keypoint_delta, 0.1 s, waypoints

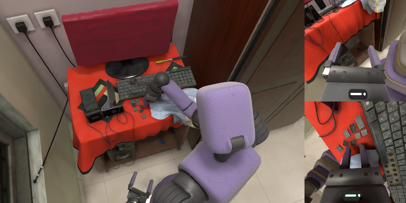R -16 1004 528, -38 92 -10, 8 14 99, 23. L -19 1068 203, 30 13 95, 85 42 -32, 68. Camera 1786, 2 88 47, 100 -2 0

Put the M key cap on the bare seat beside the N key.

R502497497501504511501500512 L500500500500500500500500500
